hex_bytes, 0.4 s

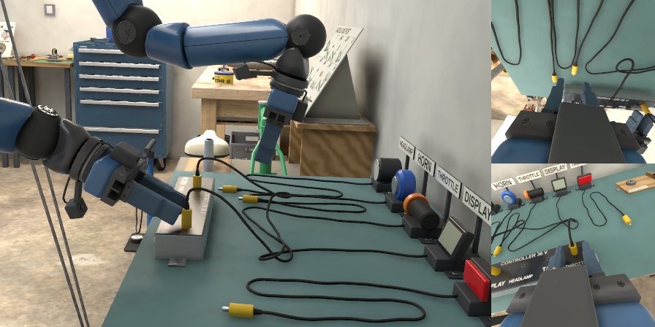R -92 272 785, 89 44 -10, -11 0 -99, 36. L 44 243 1028, -27 96 3, -9 0 -100, 36. Base. Camera 1201, 1 25 97, 100 -4 0

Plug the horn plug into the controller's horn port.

8A87F46D281572C7FF9DC84382D92B8027378009DD800800800
